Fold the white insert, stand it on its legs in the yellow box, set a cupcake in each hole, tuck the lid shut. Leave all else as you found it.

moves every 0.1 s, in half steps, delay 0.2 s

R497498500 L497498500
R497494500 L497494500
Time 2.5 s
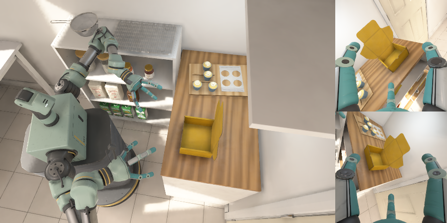C561 R478696310578535553562475425142t500418647i571541647m429541647e432717222 L480711386573531439435501424142t500582647i571459647m429459647e409701486

R497488500e501492502 L497488500e502492499
R498476501e504480502 L498476501e502480499
R497464503e501468502 L498464501e502468499
R497450503e505456503 L498452501e502456499
R496440501e507448505 L497440500e502448499
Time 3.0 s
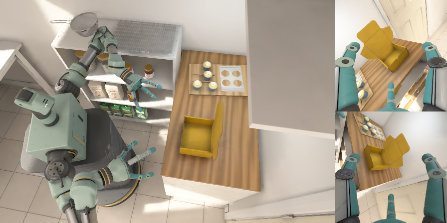C561 R478695309578535553562475425142t500418647i571541647m429541647e432716222 L480710386573531439435501424142t500582647i571459647m429459647e409700486

R497438500e507446505 L497438500e502444499
R497440500e504446502 L497440500e502446499
R498446501e501450502 L497446500e503450500
R498442501e503448500 L497444503e500448500
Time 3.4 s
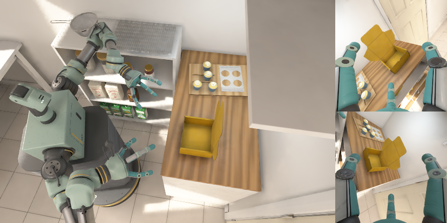C561 R478687310578535553562475425142t500418647i571541647m429541647e433708223 L480702386573531439435502424142t500582647i571459647m429459647e408692486

R498444501e501448502 L497444503e500448500
R497444500e501450502 L497444503e500448500
R496446501e501450502 L497446500e503450500
R497442500e503448500 L497444500e503446500
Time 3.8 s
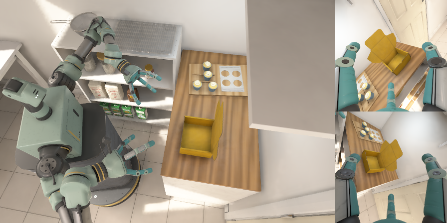C561 R478678310578535553562475425142t500418647i571541647m429541647e433700223 L480693386573531439435501424142t500582647i571459647m429459647e408684486

R497440500e501444502 L497440500e503444500
R497436500e501440502 L497438500e502440499
R496442501e501446502 L497442500e503446500
R496442501e501446502 L497442500e502444499
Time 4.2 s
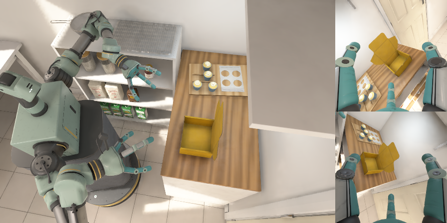C561 R478670309578535553562475425142t500418647i571541647m429541647e433691223 L480685386573531439435501424142t500582647i571459647m429459647e408675486

R497446503e501450502 L497446500e503450500
R498444501e501448502 L497444500e502448499
R498448501e501452502 L498448501e503452500
R497442500e501448502 L497444503e502448499
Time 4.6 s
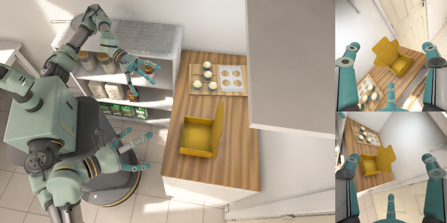C561 R478661309578535553562475425142t500418647i571541647m429541647e433683223 L480676386573531439435501424142t500582647i571459647m429459647e408666486

R497442500e503446500 L497442503e501446502
R496440501e501444502 L496440501e500442500
R496442501e501446502 L497442500e503446500
R496442501e501446502 L497442500e503446500
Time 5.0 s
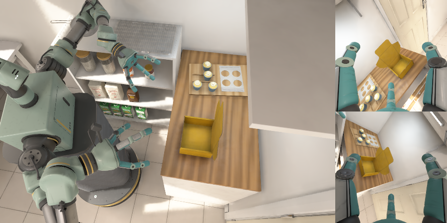C561 R478652309578535553562475425142t500418647i571541647m429541647e433674223 L480668387573531439435501424142t500582647i571459647m429459647e408658486

R497442500e501446502 L497442500e503446500
R498444501e500446500 L497444500e503446500
R498450501e499450498 L497450500e503448500
R498460501e495458497 L497460500e503458500
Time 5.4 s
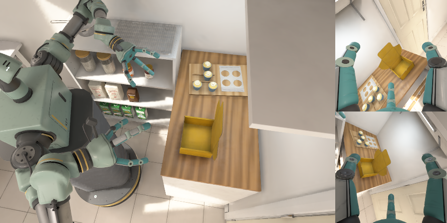C561 R478644309578535553562475425142t500418647i571541647m429541647e433666223 L480659386573531439435501424142t500582647i571459647m429459647e408650486

R496472501e496470498 L496472501e503470500
R496484501
hold
hold
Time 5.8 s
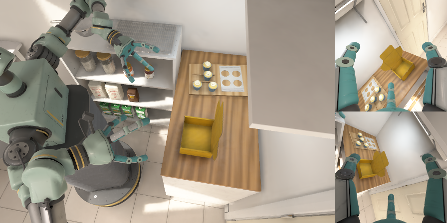C561 R478637309578535552562475425142t500418647i571541647m429541647e432658222 L480652386573531439435501424142t500582647i571459647m429459647e409642486

hold
hold
hold
hold
R497498503
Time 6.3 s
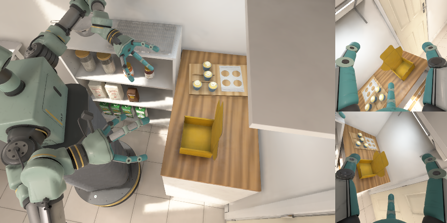C561 R478637310578535553562475425142t500418647i571541647m429541647e432657222 L480652386573531439435501424142t500582647i571459647m429459647e408642486

R494500505500498503500
R492504509501494504500
R489506515501490507500
R485510520502488509500e503504503
R482514525502484512500e501502502
R477518529501482514500e503500503
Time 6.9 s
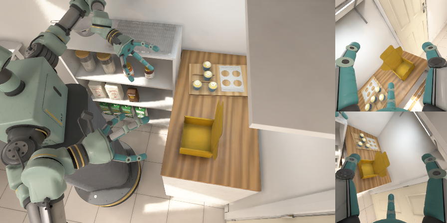C561 R477638311576536554564476427142t500418647i571541647m429541647e433658223 L480652386573531439435501424142t500582647i571459647m429459647e408642486

R473520533503478516500e505506503
R468520539504476520500e511506504
R463520543505472522500e509506505 Le502498499
R457520546507470525500e509506505
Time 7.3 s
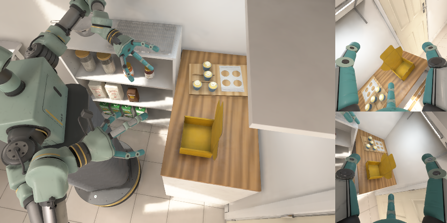C561 R474641315568541561572481433142t500418647i571541647m429541647e433658223 L480652386573531439435501424142t500582647i571459647m429459647e408642486

R450520546510468528500e509508505 L498498501
R446516547513466531500e508508504
R440512547515464534500e508506506
R436504548519462536500e507508505
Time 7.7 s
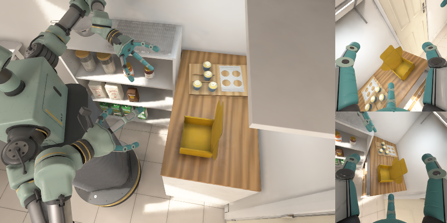C561 R468644322552546572583493444142t500418647i571541647m429541647e434659223 L480652386573531439435501424142t500582647i571459647m429459647e408641486

R433496547523462541500e509512505
R430488544526462544500e509512505
R431478541528464547500e509510505
R432466537532466549500e509514505
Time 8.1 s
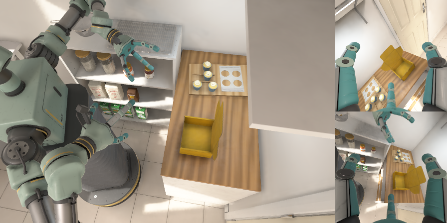C561 R458646330528547584591514462142t500418647i571541647m429541647e435660224 L480652387573531439435501424142t500582647i571459647m429459647e408641486

R435454535535468552500e514516507
R443444529538470556500e511516507
R452434524541472559500e511516507
R466424518542476564500e511516507
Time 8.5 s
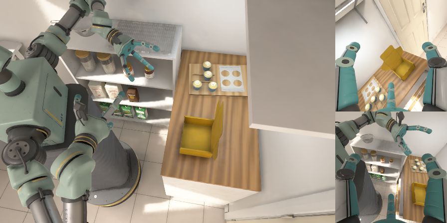C561 R447642336501536593589542483142t500418647i571541647m429541647e436661225 L480652387573531439435501424142t500582647i571459647m429459647e408641486

R482418512543480565500e511516507
R498412507544484570500e512512511
R517412502544488573500e512514511
R534414498542492577500e512514511
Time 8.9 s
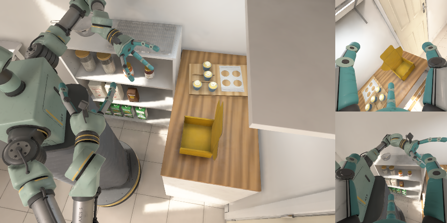C561 R440631339479512597571570507142t500418647i571541647m429541647e437663226 L480651387573531439435501424142t500582647i571459647m429459647e408641486

R555420494539496579500e513516513
R573428492538502580500e512518511
R590440490534504583500e513516513
R605456489530508584500e510518510
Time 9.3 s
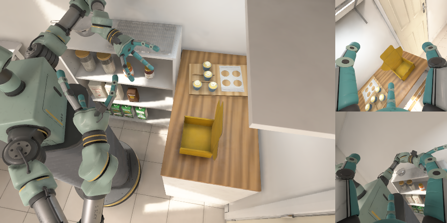C561 R444617339476481595538588528142t500418647i571541647m429541647e438665227 L480652387573531439435501424142t500582647i571459647m429459647e408641486

R616472490527510587500e512518511
R625492491523512587500e509518508
R627512491518512588500e509520508
R629532493513512588500e508520506
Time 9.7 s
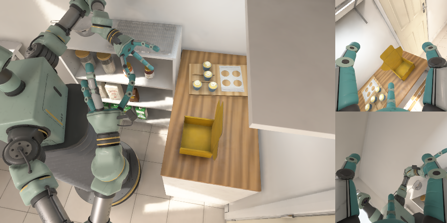C561 R460608337493457590498590543142t500418647i571541647m429541647e440667228 L480652387573531439435501424142t500582647i571459647m429459647e408641486

R626550495509512586500e508516506
R620568498506510586500
R609582501502510584500
R598596503499508584500e508514509
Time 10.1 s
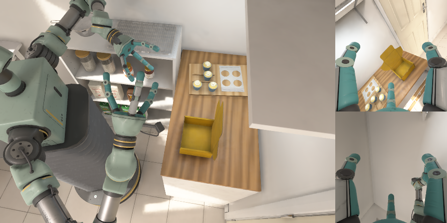C561 R482611336520453586461577551142t500418647i571541647m429541647e441670229 L480652387573531439435501424142t500582647i571459647m429459647e408641486

R585606506495506582500e509514511
R569614508492504579500e508514509
R553618511491500574500e508514509
R539616512492498572500e508512509
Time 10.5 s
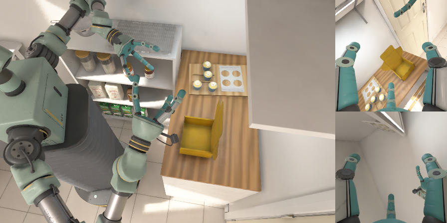C561 R499626336542467585434553553142t500418647i571541647m429541647e441672230 L480652387573531439435501424142t500582647i571459647m429459647e408641486

R526614512489496569500e508512509
R513610513489494566500e508510509
R502604512488494561500e506510508
R492598512489492556500
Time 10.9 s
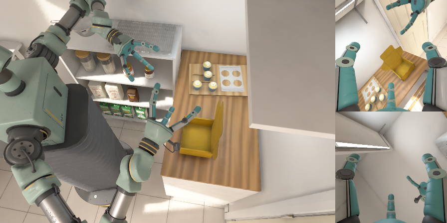C561 R507645338550490586418525551142t500418647i571541647m429541647e442674231 L480652387573531439435501424142t500582647i571459647m429459647e408641486

R486590511491492552500
R480582511491490549500
R476572509493490545500
R475564507493490539500e505508506
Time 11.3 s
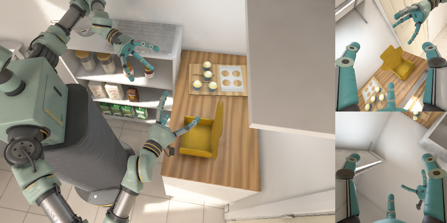C561 R508662340547510588412501547142t500418647i571541647m429541647e442675232 L480652387573531439435501424142t500582647i571459647m429459647e408641486

R474554509494490533500e506512508
R475546507494490531500e506514508
R475538507496492527500
R478530505497492521500
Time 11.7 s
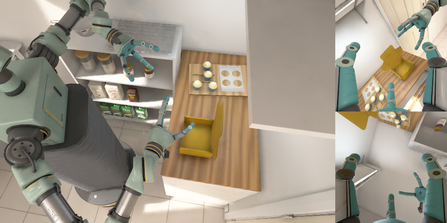C561 R504673341538523590411483542142t500418647i571541647m429541647e443676232 L480652387573531439435501424142t500582647i571459647m429459647e408641486

R481522505498494517500
R484516503497496513500
hold
R493504501498498504500
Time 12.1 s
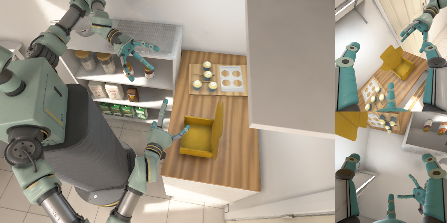C561 R501679342531529590412472539142t500418647i571541647m429541647e443677232 L480652387573531439435501424142t500582647i571459647m429459647e408641486

hold
hold
hold
hold
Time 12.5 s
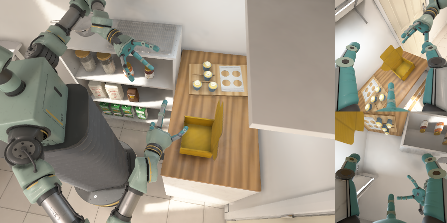C561 R500681342529531591413469538142t500418647i571541647m429541647e443677232 L480652387573531439435501424142t500582647i571459647m429459647e408641486

hold
R496496501
R494494502
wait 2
R496496501
hold
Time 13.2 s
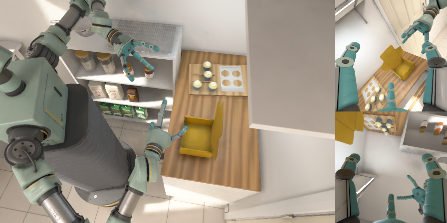C561 R500680342528531591413469538142t500418647i571541647m429541647e443677232 L480652387573531439435501424142t500582647i571459647m429459647e408641486

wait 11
L496498498
L493498498498502501500
L489500493495504504500
L487500490494504508500
L483500488490506510500
L479500484489508512500
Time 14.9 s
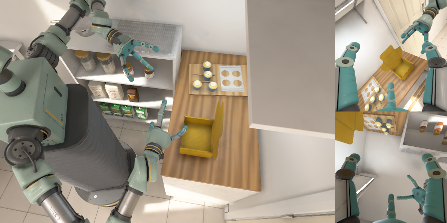C561 R500680342528531591413469538142t500418647i571541647m429541647e443677232 L480652386572531438435500424142t500582647i571459647m429459647e408641486

L475500482486510514500
L471498477484510518500e502498499
L467496475481512521500e500496497
L464494472478514523500e498496501
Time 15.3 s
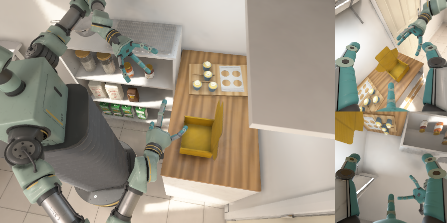C561 R500680342528531591413469538142t500418647i571541647m429541647e443677232 L477652384568531434432492427142t500582647i571459647m429459647e408642487

L462490472475514526500e498500501
L459486472472514528500e498502501
L457482470467516529500e497502503
L455476470464516532500e497502503
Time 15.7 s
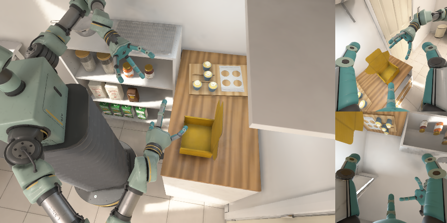C561 R500680342528531591413469538142t500418647i571541647m429541647e443677232 L472652380560531426430476433142t500582647i571459647m429459647e408641487

L455468470461516535500e498502501
L456460471458514537500e498502501
L458452475455514540500e498502501
L461446478451512541500e498504501
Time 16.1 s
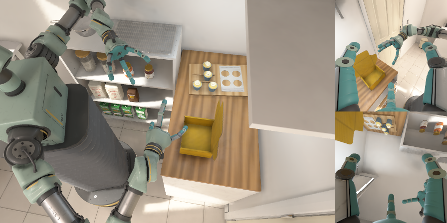C561 R500680342528531591413469538142t500418647i571541647m429541647e443677232 L465649375548526416431453445142t500582647i571459647m429459647e407642487

L465438482449512542500e497502503
L470432489445510543500e497504503
L478428495443508544500e498504501
L488422502441504548500
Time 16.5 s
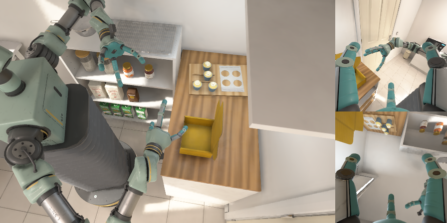C561 R500680342528531591413469538142t500418647i571541647m429541647e443677232 L459641371538513408440428465142t500582647i571459647m429459647e406642488

L498420510440502549500
L508418519438498551500
L520420528437496552500
L530424537435492553500e498506501
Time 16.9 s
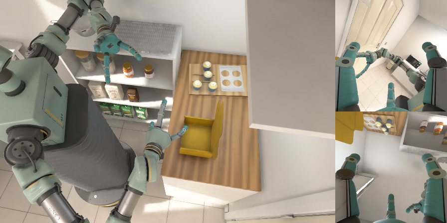C561 R499680342528531591413469538142t500418647i571541647m429541647e443677232 L457629371534493406460409492142t500582647i571459647m429459647e405641488

L541432547434488555500e500510503
L551440556434484555500
L560452567435482556500
L568466574436478558500
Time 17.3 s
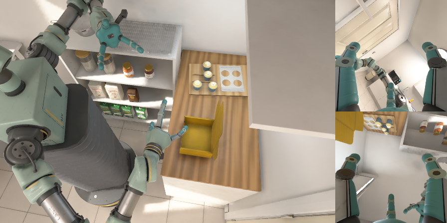C561 R500680342528531591413469538142t500418647i571541647m429541647e443677232 L461616376542472414487404524142t500582647i571459647m429459647e404641489

L572482581439476558500e497508503
L574496584441472561500e497504503
L575512588444470561500
L572530591447468562500
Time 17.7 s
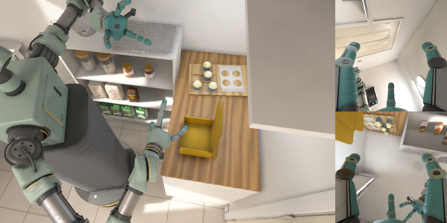C561 R500680342528531591413469538142t500418647i571541647m429541647e443677232 L472610387561461431510418556142t500582647i571459647m429459647e403642489

L568546592450466562500
L560562593454464564500e497502500
L551574590458462563500e498504501
L540586586461462563500e498504501
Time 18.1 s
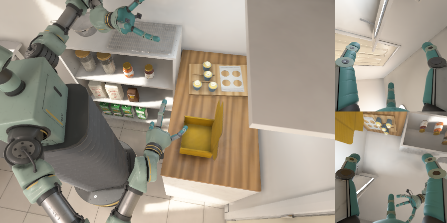C561 R500680342528531591413469538142t500418647i571541647m429541647e443677232 L485613402582467453522443579142t500582647i571459647m429459647e402642490

L529596582467464564500e497502500
L517604577470464564500e497504503
L504606571474466563500
L492608563478466562500
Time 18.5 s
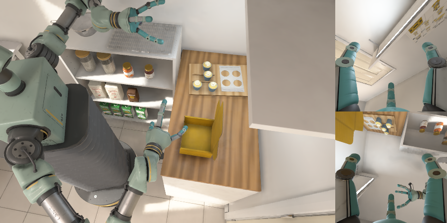C561 R500680342528531591413469538142t500418647i571541647m429541647e443677232 L493626416597490476520470593142t500582647i571459647m429459647e401643490

L481608559483468561500e498500501
L471606553484470560500
L461602547489472559500
L452596542490474557500e500500500
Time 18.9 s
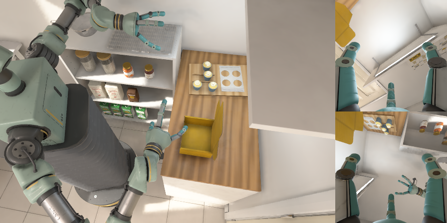C561 R500680342528531591413469538142t500418647i571541647m429541647e443677232 L493644428598520493509488599142t500582647i571459647m429459647e399643491

L445588537493476555500e502500499
L441582533496480552500e502502499
L440574528497482549500e501506502
L438566525498486548500e500502500
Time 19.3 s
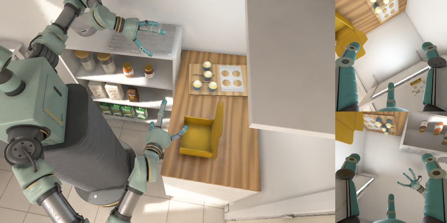C561 R500680342528531591413469538142t500418647i571541647m429541647e443677232 L487661435587548505497495600142t500582647i571459647m429459647e398643491

L437560521498488545500e500502500
L437552518500490541500
L439546514500490538500e503498497
L442538514502492534500e502500499
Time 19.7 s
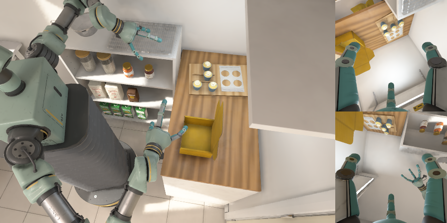C561 R500680342528531591413469538142t500418647i571541647m429541647e443677232 L477673440571569511490495599142t500582647i571459647m429459647e398643492

L445532512501494533500e503506500
L451526509501496530500
L454522507502496527500
L459518507502498522500
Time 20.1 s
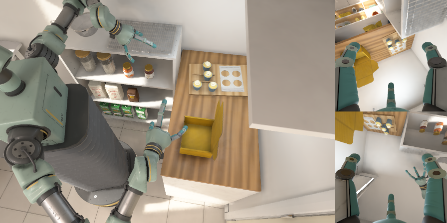C561 R499680342528531591413469538142t500418647i571541647m429541647e443677232 L468680442556582514487492599142t500582647i571459647m429459647e397643492

L464514506502498519500e501504502
L470510504503500516500
L476508502500500513500
L483504501500500510500
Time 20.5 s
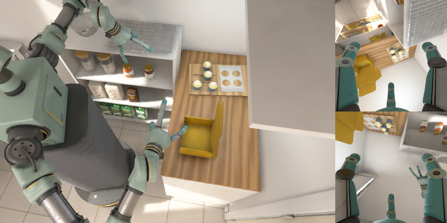C561 R500680342528531591413469538142t500418647i571541647m429541647e443677232 L462683443546588515487490599142t500582647i571459647m429459647e396643492

L487502500
hold
hold
hold
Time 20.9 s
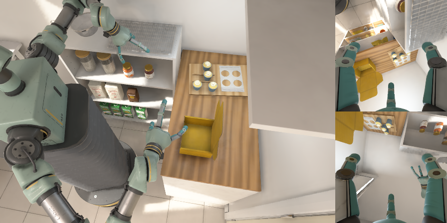C561 R500680342528531591413469538142t500418647i571541647m429541647e443677232 L458685444539591516487489599142t500582647i571459647m429459647e396643492

hold
hold
L497496500
L494494499
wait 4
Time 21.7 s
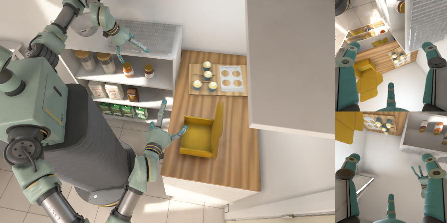C561 R500680342528531591413469538142t500418647i571541647m429541647e443677232 L458685444539591516487488599142t500582647i571459647m429459647e396643492

hold
B502502494
B506506484
B511512473
B515516462
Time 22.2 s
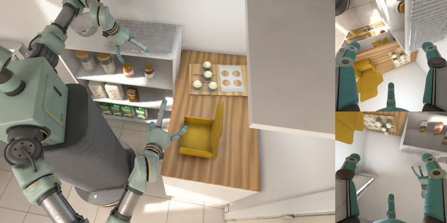C561 R499680342529531590413469538142t500418647i571541647m429541647e443677232 L458685443539591516488488599142t500582647i571459647m429459647e397643492

B519520452
B523523443
B526527435
B529529428
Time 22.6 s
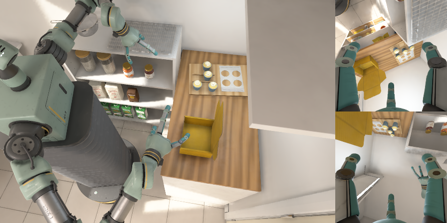C561 R503680335538531587417469547142t500418647i571541647m429541647e435677232 L472685440541591511498488599142t500582647i571459647m429459647e417643495

B531530423
B533531420
B533532419
B533532419
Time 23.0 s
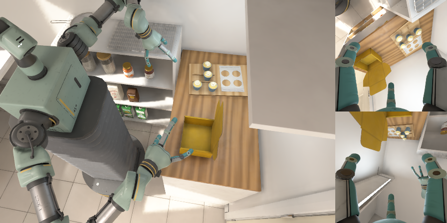C561 R506680321555531577429469563142t500418647i571541647m429541647e419677234 L498685430542591503518489598142t500582647i571459647m429459647e455643495

B532531421
B531530424
B528528429
B526526436
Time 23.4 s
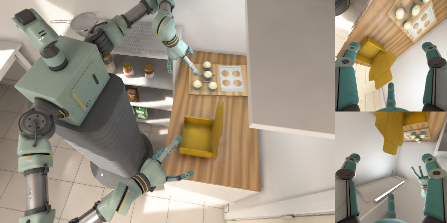C561 R508680304572531562446469578142t500418647i571541647m429541647e402677239 L525685412541591493541489591142t500582647i571459647m429459647e498643485

B522522444
B519519453
B514515463
B510511474
